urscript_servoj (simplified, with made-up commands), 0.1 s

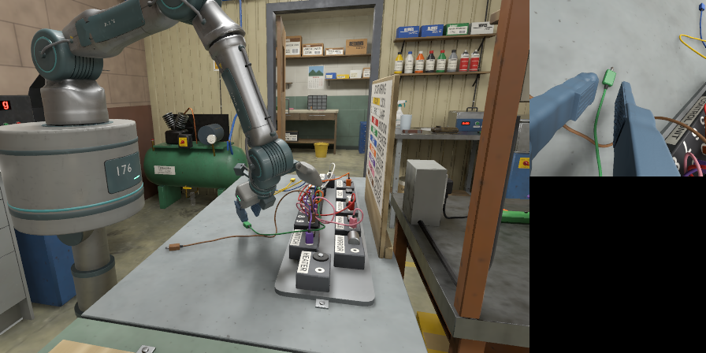R joints 11 70 87 39 60 0, 516 44 925, -33 62 -71, 72 65 24, 25. Torso joints 411. Base. Camera 735 -749 1237, -22 94 -25, 97 22 -2
servoj([0.1910, 1.2286, 1.5251, 0.6808, 1.0521, -0.0022])
rq_move(186)
set_torso([0.411])
set_base([0.000, 0.000, 0.0000])

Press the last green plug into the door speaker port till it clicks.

servoj([0.1866, 1.2288, 1.5248, 0.6840, 1.0506, -0.0009])
set_base([0.000, 0.000, 0.0006])
